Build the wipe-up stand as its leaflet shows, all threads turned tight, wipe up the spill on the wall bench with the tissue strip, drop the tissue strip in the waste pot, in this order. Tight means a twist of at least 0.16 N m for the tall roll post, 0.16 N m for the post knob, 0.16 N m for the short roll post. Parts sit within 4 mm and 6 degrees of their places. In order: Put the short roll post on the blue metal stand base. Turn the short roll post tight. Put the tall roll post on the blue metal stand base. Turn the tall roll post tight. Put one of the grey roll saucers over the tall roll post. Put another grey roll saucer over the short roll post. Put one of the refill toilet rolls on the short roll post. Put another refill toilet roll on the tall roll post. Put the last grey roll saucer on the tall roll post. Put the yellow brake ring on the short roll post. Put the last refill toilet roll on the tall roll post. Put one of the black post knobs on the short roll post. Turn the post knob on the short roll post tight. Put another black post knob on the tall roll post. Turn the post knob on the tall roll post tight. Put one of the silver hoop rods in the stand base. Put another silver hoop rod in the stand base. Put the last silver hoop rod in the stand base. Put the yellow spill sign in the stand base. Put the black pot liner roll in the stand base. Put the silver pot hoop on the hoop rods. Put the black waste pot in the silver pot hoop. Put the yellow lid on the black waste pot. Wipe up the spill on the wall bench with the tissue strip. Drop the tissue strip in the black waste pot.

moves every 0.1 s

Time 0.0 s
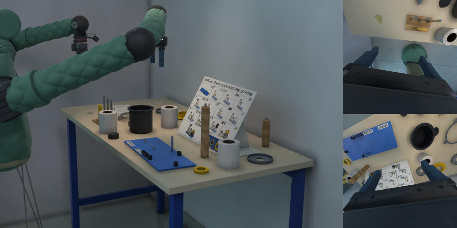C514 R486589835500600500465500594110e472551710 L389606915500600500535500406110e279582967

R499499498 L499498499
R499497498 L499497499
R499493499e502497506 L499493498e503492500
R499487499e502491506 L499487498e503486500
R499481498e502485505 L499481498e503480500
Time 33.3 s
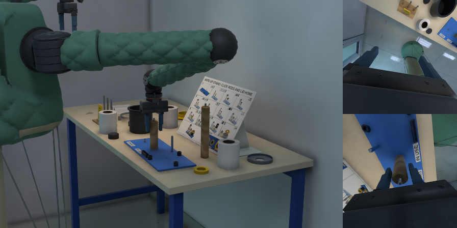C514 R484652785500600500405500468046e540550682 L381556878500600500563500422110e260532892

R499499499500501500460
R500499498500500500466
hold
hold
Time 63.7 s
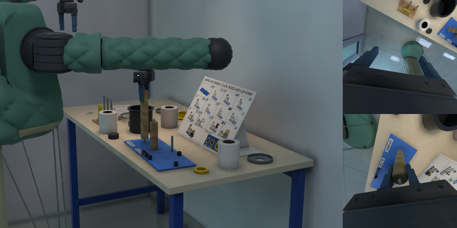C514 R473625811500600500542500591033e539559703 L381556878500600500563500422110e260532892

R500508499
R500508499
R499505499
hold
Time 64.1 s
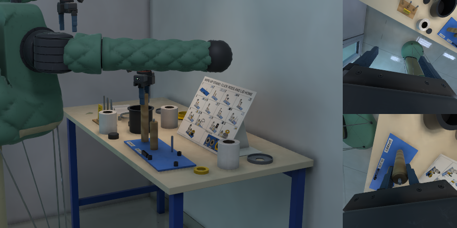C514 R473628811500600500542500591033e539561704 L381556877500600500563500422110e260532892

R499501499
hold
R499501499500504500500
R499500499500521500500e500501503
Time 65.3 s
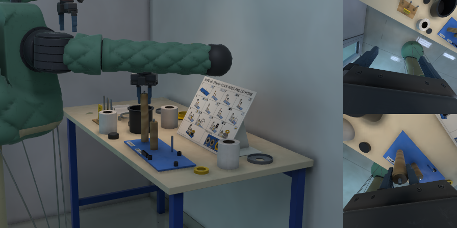C514 R473628811500600500596500470033e539565703 L381556878500600500563500422110e260532892

R499500499501555500500e499508502
R499500499500554500500
R499500499500555500500
R499500499500555500500e499508503
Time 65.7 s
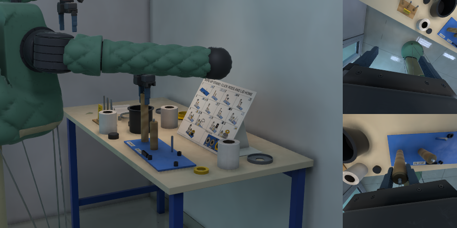C514 R473628811500600500547500412033e539567703 L381556878500600500563500422110e260532892

R499500499500554500500
R499500499500555500500
R499500499500554500500e499509502
R499500499500554500500
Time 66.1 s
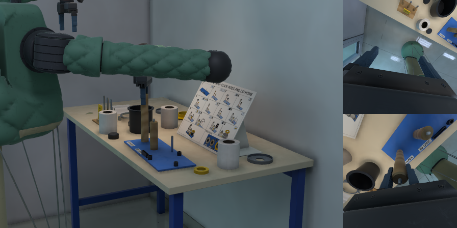C514 R473628811500600500472500404033e538570703 L381556878500600500563500422110e260532892

R499501499500551500513
R499500499500533500500
hold
R500499499500503500500
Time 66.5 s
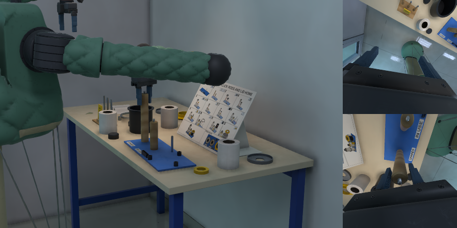C514 R473628811500600500431500428046e538572703 L381556878500600500563500422110e260532892

R500499498
hold
hold
hold
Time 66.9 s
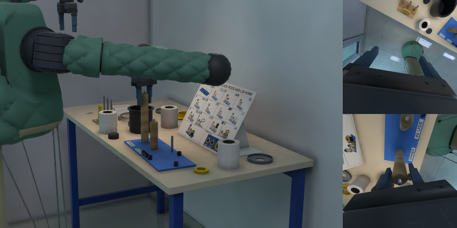C514 R473628811500600500430500428046e538572703 L381556877500600500563500422110e260532892

hold
hold
hold
R499499499
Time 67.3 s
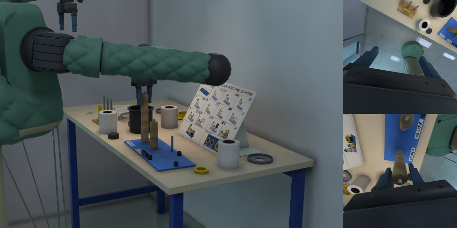C514 R473628811500600500430500428046e538572703 L381556878500600500563500422110e260532892

hold
hold
R500499499
hold
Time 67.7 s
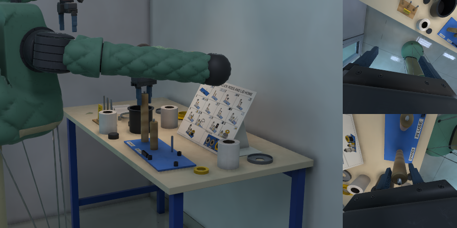C514 R473629811500600500430500428046e538572703 L381556878500600500563500422110e260532892

R500499499500496500500
R500499499500477500500e500496504
R500498499501456500500
R500498499501445500500
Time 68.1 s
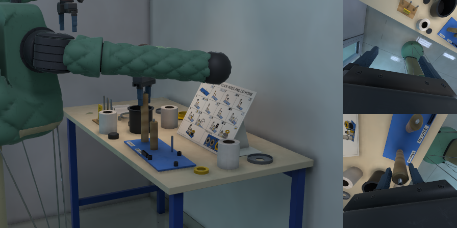C514 R473629811500600500456500410046e538571703 L381556878500600500563500422110e260532892

R499499498500442500500e500493504
R499499498500441500500
R500498498500442500500
R500498499500442500500e500495504
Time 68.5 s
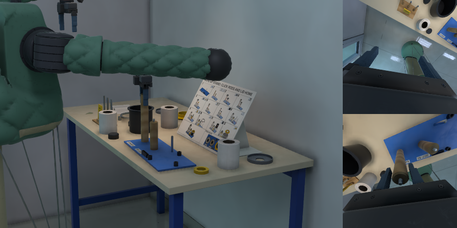C514 R473629811500600500538500407046e539568703 L381556878500600500563500422110e260532892

R500498499500443500500
R500499499501442500500
R500499498501441500500e500495502
R500499498500442500500
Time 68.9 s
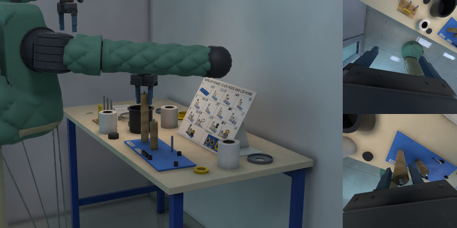C514 R473629811500600500594500465046e539565703 L381556878500600500563500422110e260532892

R500498499500442500500
R499499499500443500500e500494504
R500499499500442500500
R500499498500441500500
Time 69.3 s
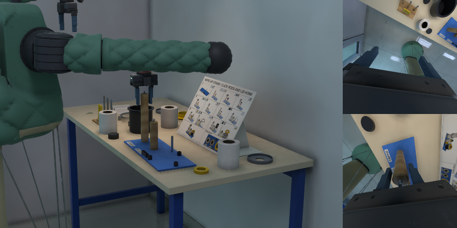C514 R473629811500600500589500546046e539562704 L381556878500600500563500422110e260532892

R500498498500442500500
R500498498501442500500e500494502
R499499499500442500500
R499499499500442500500
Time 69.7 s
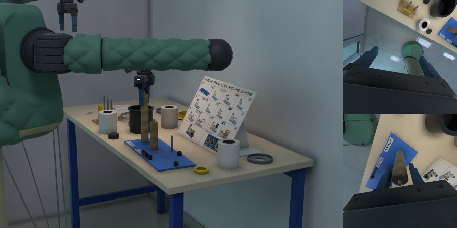C514 R473629811500600500524500597046e539560704 L381556877500600500563500422110e260532892

R500498499500443500500
R501498499500443500500e500498502
R500499499500441500500
R499499499500442500500e500494504
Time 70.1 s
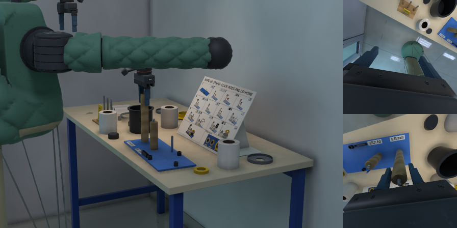C514 R473628811500600500445500583046e539558704 L381556878500600500563500422110e260531892

R499500498500442500500
R500498499500441500500
R500498498500441500500
R500499498500443500500e499496504
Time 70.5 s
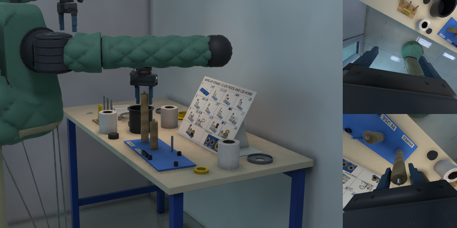C514 R473628811500600500401500515046e539556704 L381556878500600500563500422110e260532892

R500499498500446500500
R500498499500464500500
hold
hold
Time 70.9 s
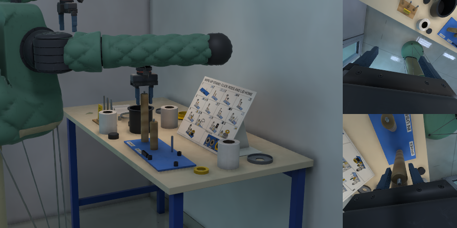C514 R473628811500600500407500464046e539555705 L381556878500600500563500422110e260532892

R500499499500500500460
R500499499500500500460
R499499498500500500460
R499499498500500500490
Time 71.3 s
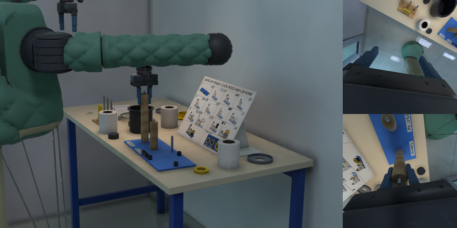C514 R473629811500600500407500464033e539555705 L381556878500600500563500422110e260532892

R499499498500500500490
R499499498500500500490
hold
hold
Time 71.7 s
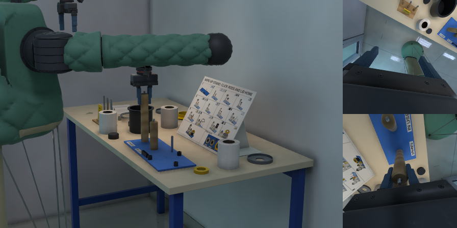C514 R473629811500600500407500464033e539555705 L381556878500600500563500422110e260532892

hold
hold
R499499498500523500500
R499499498500547500500
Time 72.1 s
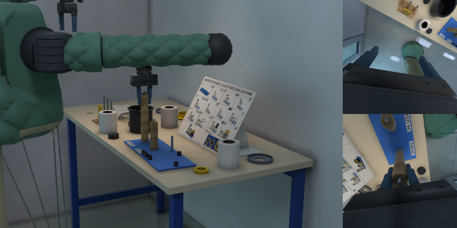C514 R473629811500600500404500473033e539555705 L381556878500600500563500422110e260532892

R499499498500559500500e500504503
R499499498500560500500
R498499498500558500500
R498499498500559500500
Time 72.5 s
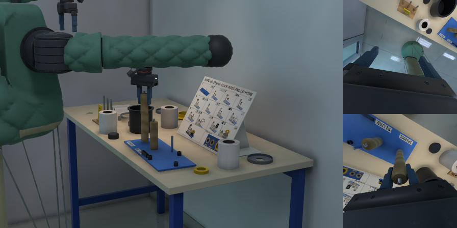C514 R474629811500600500415500553033e539557704 L381556878500600500563500422110e260532892

R498499498500559500500
R498499498500559500500e499506504
R497499499500558500500
R497499499500559500500
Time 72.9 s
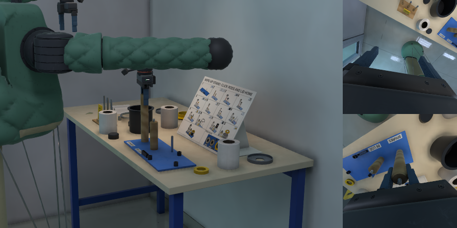C514 R474629811500600500483500599033e539559704 L381556877500600500563500422110e260532892

R497499499500559500500e499508504
R497499499500559500500
R497499500500560500500e499505505
R497499500500558500500
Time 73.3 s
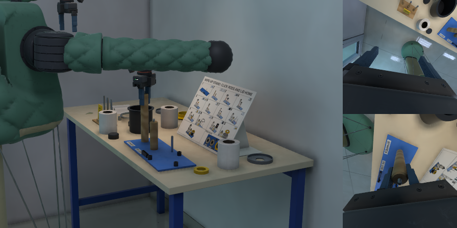C514 R474629810500600500562500578033e539561703 L381556877500600500563500422110e260532892

R497499500500559500500
R498499501500559500500
R498499501500558500500e499506505
R498499501500559500500
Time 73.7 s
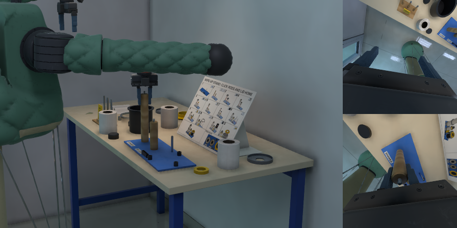C514 R473629810500600500600500507033e539563703 L381556877500600500563500422110e260532892

R498499501501559500500
R499499501501559500500
R499499501501560500500e499509502
R499499501501560500500
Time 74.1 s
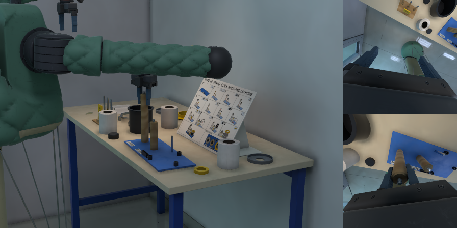C514 R473629810500600500572500431033e539566703 L381556878500600500563500422110e260532892

R500499501501559500500
R500499501500560500500e499508503
R500499500500559500500
R500499500500559500500
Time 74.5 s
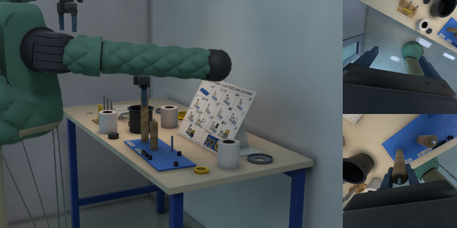C514 R473629811500600500498500400033e538569703 L381556878500600500563500422110e260532892

R500499500500560500500
R500499499500555500513e499508502
R500499499500535500500
R500499499500514500500
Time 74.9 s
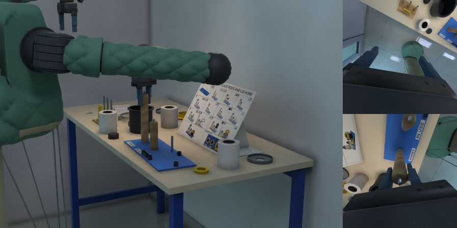C514 R473629811500600500432500427046e538572703 L381556878500600500563500422110e260532892

hold
hold
hold
R500499498500476500500
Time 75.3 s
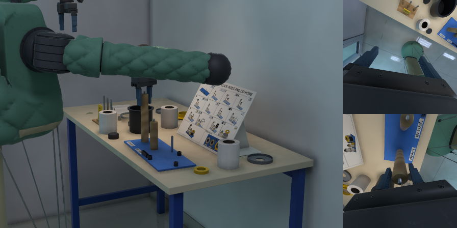C514 R473629811500600500430500428046e538572703 L381556878500600500563500422110e260532892

R500499498500453500500
R499498499500443500500e500493505
R499498499500442500500
R500499499501441500500
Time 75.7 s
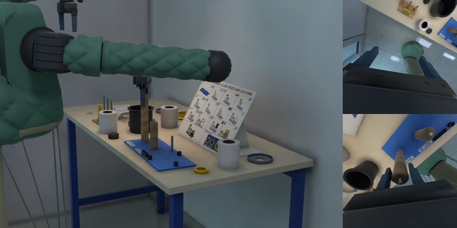C514 R473629811500600500497500400046e538569703 L381556878500600500563500422110e260532892

R500499498501442500500e500495502
R500498498500442500500
R500498499500443500500e500491505
R500499499500442500500
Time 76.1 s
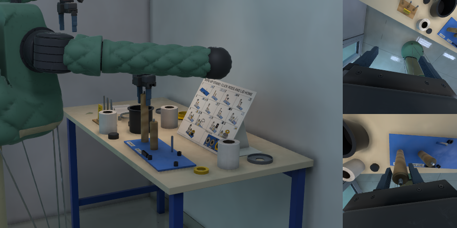C514 R473629811500600500572500430046e539566703 L381556877500600500563500422110e260532892

R500499499500442500500
R499499498500441500500
R499499498501441500500e500495502
R500498498501441500500
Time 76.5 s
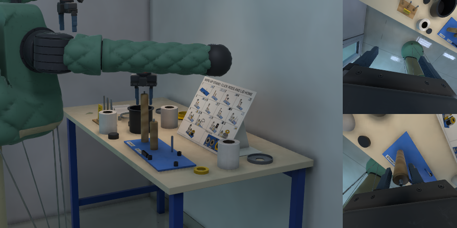C514 R473629811500600500600500506046e539564704 L381556878500600500563500422110e260532892

R500498499500441500500
R500499499500442500500
R500499499500441500500e500496503
R500499499500442500500
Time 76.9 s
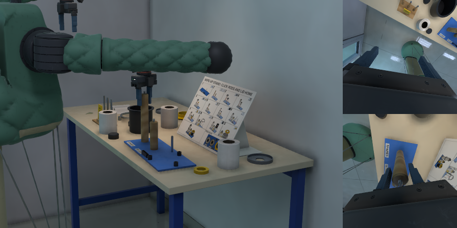C514 R473629811500600500562500579046e539562704 L381556878500600500563500422110e260532892

R499498499500443500500
R499499498500442500500e500495503
R500499498500442500500
R500498498500441500500
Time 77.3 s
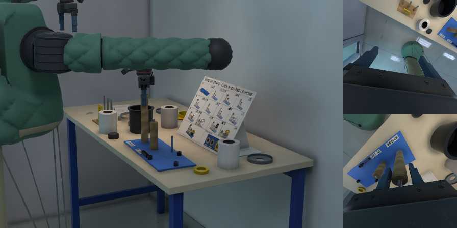C514 R473629811500600500484500599046e539559704 L381556878500600500563500422110e260532892

R500498499500441500500
R500498499500441500500e499497505
R500499499500441500500
R500499499500441500500e500494504
